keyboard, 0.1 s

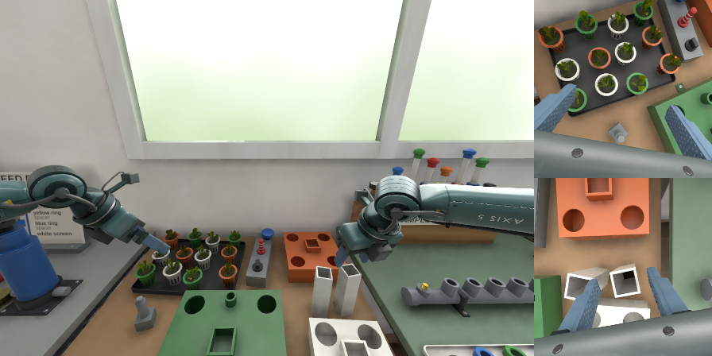R 203 336 353, -7 94 33, 98 0 20, 58. L -285 296 376, 30 85 43, 83 0 -56, 110. Base. Head 0 20. Camera 502, 0 34 94, 100 0 0

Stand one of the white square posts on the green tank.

R> f4
